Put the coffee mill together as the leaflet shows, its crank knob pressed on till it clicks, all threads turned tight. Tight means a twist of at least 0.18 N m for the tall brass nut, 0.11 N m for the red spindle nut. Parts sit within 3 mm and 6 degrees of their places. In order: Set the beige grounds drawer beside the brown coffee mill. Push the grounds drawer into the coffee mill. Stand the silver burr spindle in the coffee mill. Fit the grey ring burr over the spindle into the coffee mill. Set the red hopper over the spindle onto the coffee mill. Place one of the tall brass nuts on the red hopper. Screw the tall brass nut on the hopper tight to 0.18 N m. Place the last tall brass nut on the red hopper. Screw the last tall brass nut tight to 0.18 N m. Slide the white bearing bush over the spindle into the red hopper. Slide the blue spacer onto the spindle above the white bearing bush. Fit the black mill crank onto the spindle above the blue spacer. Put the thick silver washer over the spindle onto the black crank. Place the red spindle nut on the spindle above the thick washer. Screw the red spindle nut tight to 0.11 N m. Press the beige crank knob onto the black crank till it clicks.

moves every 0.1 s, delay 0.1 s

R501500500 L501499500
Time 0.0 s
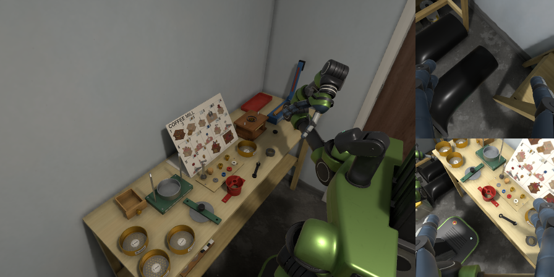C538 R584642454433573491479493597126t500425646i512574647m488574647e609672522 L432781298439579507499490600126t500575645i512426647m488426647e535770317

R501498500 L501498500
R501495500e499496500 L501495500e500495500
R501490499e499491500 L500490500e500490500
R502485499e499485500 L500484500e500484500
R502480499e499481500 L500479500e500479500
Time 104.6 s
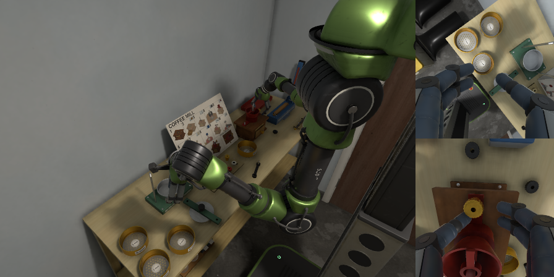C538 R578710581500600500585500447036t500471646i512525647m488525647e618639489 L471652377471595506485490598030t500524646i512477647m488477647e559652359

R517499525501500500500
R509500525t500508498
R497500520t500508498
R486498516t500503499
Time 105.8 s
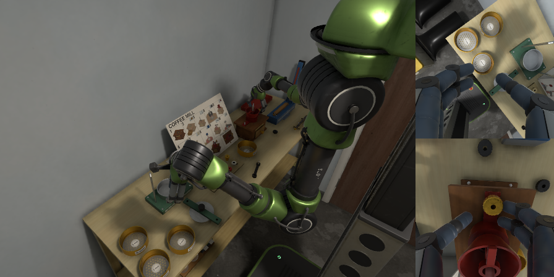C538 R572710583500600500585501447036t500474645i512529647m488524646e614635494 L471652377471595505485490598030t500524646i512477647m488477647e559652359

R515499511i500496499m500501500
R512499514i500499500
hold
hold
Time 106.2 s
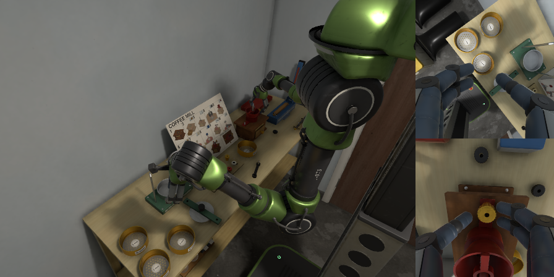C538 R576710585500600500585501447033t500474645i512524646m488524646e616635495 L471652377471595506485490598030t500524646i512477647m488477647e559652359

hold
R500498499
hold
hold
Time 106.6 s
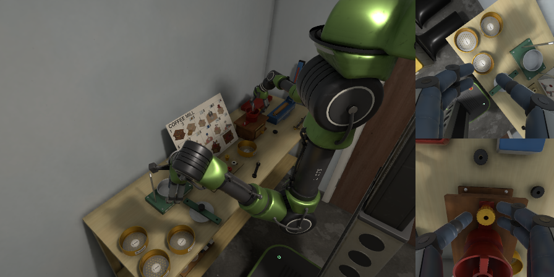C538 R577710585500600500585501447033t500474645i512525646m488524646e616635495 L471652377471595506485490598030t500524646i512477647m488477647e559652359

R503499486
R507499477
R511500484
R514498503
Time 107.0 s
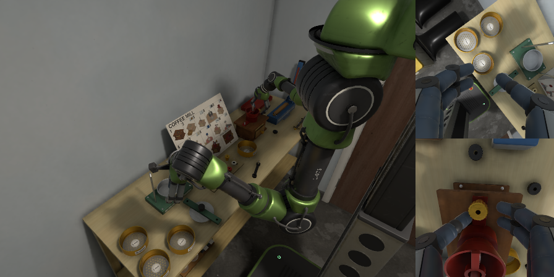C538 R578710581500600500585501447034t500473645i512525646m488524646e617638491 L471652378471595505485490598030t500524646i512477647m488477647e559652359

R516499518t500502500
R517499526
R509500525t500509499
R497500520t500509499m500501501
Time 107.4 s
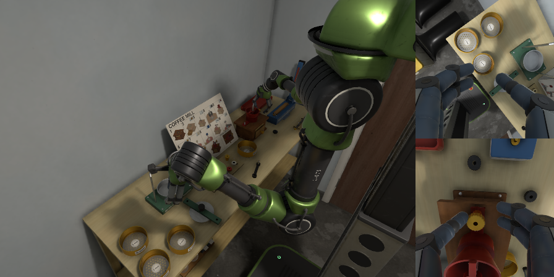C538 R582710587500600500585500447037t500470646i512525646m488524646e618636494 L470653377471596506485490598030t500524646i512477647m488477647e559652359

R486499516t500503499
R480498510t500499500
R480498497
R481498484
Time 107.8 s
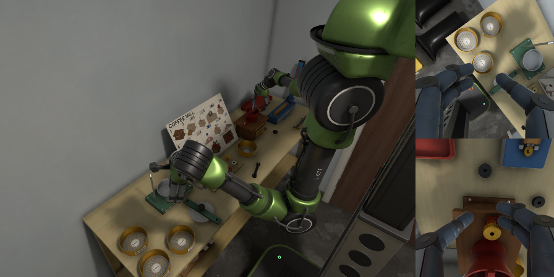C538 R578710592500600500585500447033t500475645i512525646m488526647e616629503 L471652378471595506485490598030t500524646i512477647m488477647e559652359

R482499474m500497499
R483498471m500491498
R493498475500501500500m500489497
R503499479m500493498
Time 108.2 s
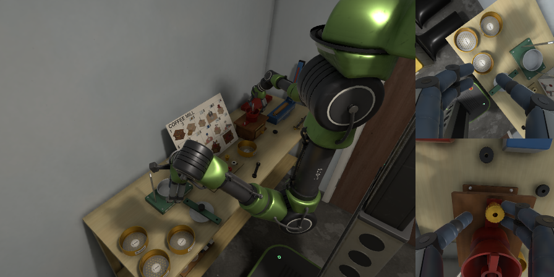C538 R573710585500600500585500447038t500474645i512532648m488527647e614634497 L471652378471595505485490598030t500524646i512477647m488477647e559652359

R511499496i500492498m500499500
R515499510i500496499
R512499514i500499500m500502501
hold
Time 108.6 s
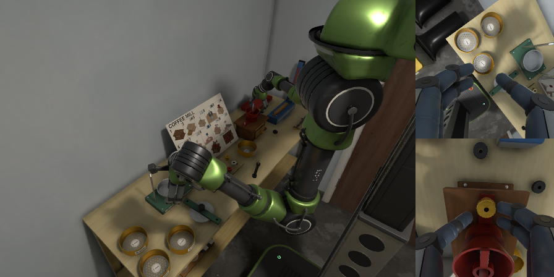C538 R575710584500600500585500447033t500474645i512524646m488524646e616636493 L470652377471595506485490598030t500524646i512477647m488477647e559652359

hold
Ri500501500
R500498499
hold
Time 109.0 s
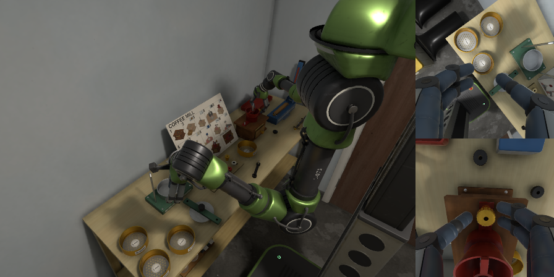C538 R577710586500600500585500447033t500474645i512525646m488525647e616635495 L471652378471595505485490598030t500524646i512477647m488477647e559652359

R501498497
R503499486
R506499477
R510499485
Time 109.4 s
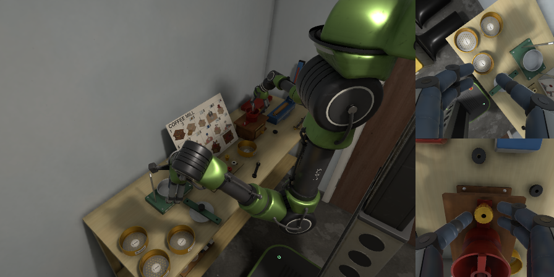C538 R577710583500600500585500447034t500474645i512525646m488525647e616636494 L471652378471595505485490598030t500524646i512477647m488477647e559652359

R513498503
R516499518
R517499526500500500500t500505499
R509500525t500508499
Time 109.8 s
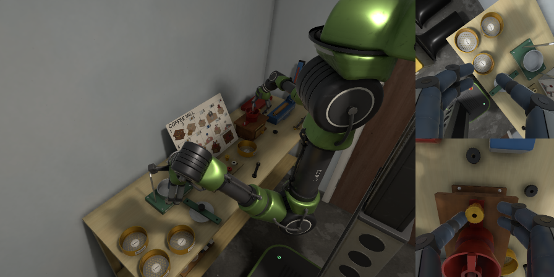C538 R580709584500600500585500447041t500467647i512525646m488525647e618637492 L470653377471596506485489598030t500524646i512477647m488477647e559652359

R497500520t500508498
R486498516t500503499 L502499499
R480498510t500499500
R480498497
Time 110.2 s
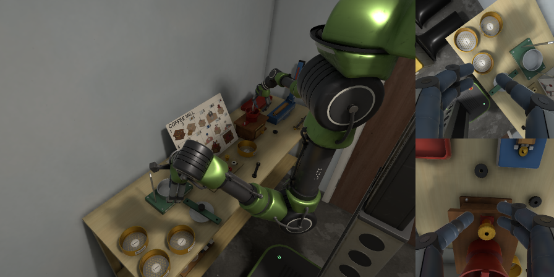C538 R580710592499600500585500447032t500476645i512525646m488525647e617631501 L471652378471595505485490598030t500524646i512477647m488477647e559652359

R481498484
R482499474
R483498471m500491498
R493498474m500489498
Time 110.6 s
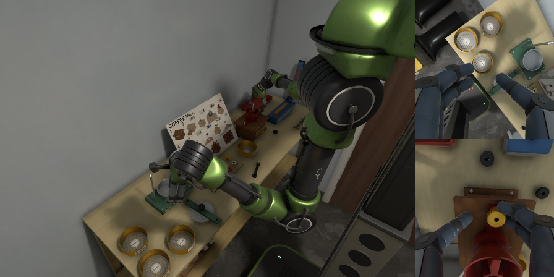C538 R574710588500600500585500447039t500474645i512528647m488532648e614632499 L471652378471595505485490598030t500524646i512477647m488477647e559652359

R503499479i500493499
R512499496i500491499m500499500
R515500511i500496499
R512499515i500499500
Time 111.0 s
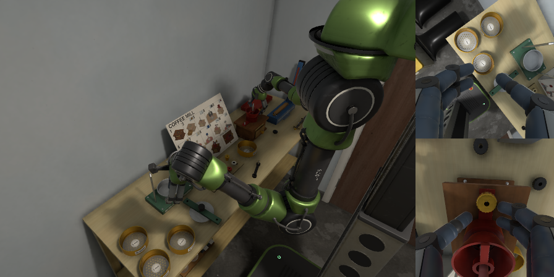C538 R574710582500600500585500447033t500474645i512525647m488523646e615637492 L471652377471595506485490598030t500524646i512477647m488477647e559652359

Rm500501500
hold
hold
hold
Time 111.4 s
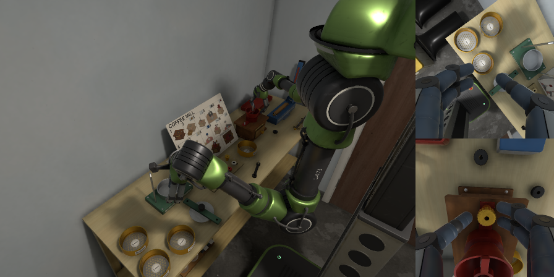C538 R577710586500600500585500447033t500474645i512524647m488524646e616635495 L471652378471595505485490598030t500524646i512477647m488477647e559652359

hold
hold
R503500486
R507500476
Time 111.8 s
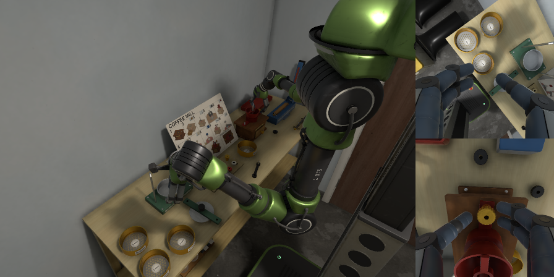C538 R577710585500600500585500447033t500474645i512524647m488525646e616635495 L471652377471595506485490598030t500524646i512477647m488477647e559652359

R511500484
R514499502
R516499518
R517499525t500505499
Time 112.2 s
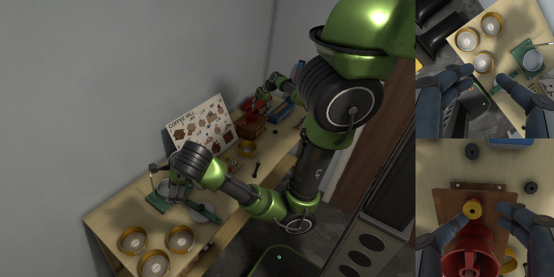C538 R579710581499600500585501447039t500469646i512525647m488525646e618639490 L471652377471595506485490598030t500524646i512477647m488477647e559652359

R509499526t500509499
R497500520t500509499
R486499516t500503499
R480498510t500499500
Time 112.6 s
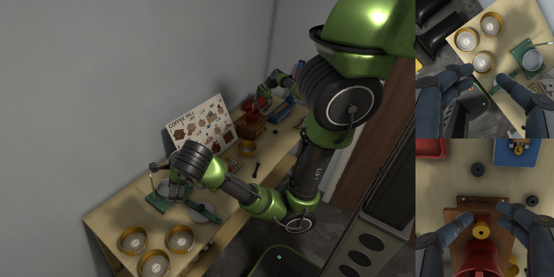C538 R581710590499600500585500447032t500476645i512525647m488525646e618633499 L471652378471595506485490598030t500524646i512477647m488477647e559652359

R480498497
R481498484
R482499474m500497500
R483498471m500491499
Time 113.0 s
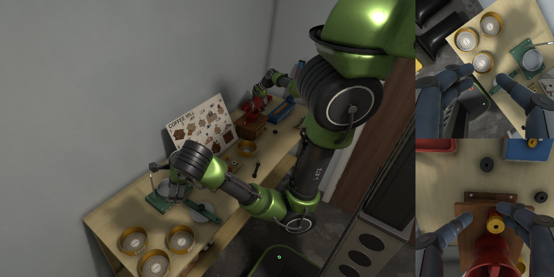C538 R575710589500600500585500447038t500474645i512525647m488533648e615630501 L471652378471595505485490598030t500524646i512477647m488477647e559652359

R493498474m500489498
R503499479m500494499
R512499496i500492498m500499500
R515500511i500496499m500502500
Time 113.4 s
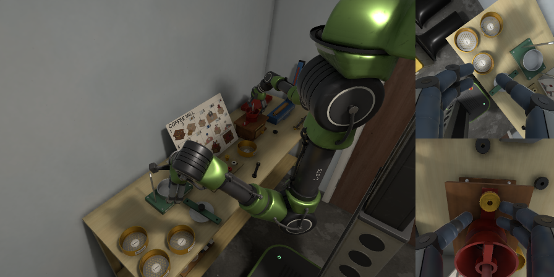C538 R573710581500600500585500447033t500474645i512526647m488523646e615637492 L471652377471595506485490598030t500524646i512477647m488477647e559652359

R512499514i500499500
R507499509m500501500
Ri500501500
hold
